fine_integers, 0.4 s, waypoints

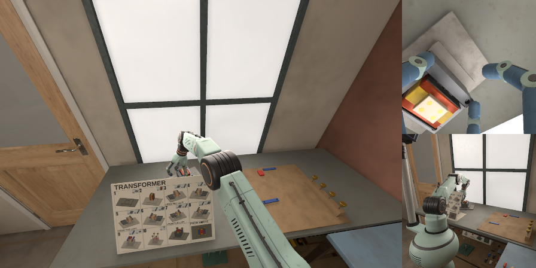R 629 278 95, -12 31 -94, 69 71 14, 72, tips 0 -55 146, 23 13 143, -39 32 147. Base. Camera 57 198 734, 84 -11 -53, -13 -99 0
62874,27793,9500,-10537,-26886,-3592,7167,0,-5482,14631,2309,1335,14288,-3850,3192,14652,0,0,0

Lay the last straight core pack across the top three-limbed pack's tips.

63015,27649,9387,-10621,-26796,-3808,5767,0,-4681,14631,3009,1735,14488,-3050,1994,14452,-3,8,1
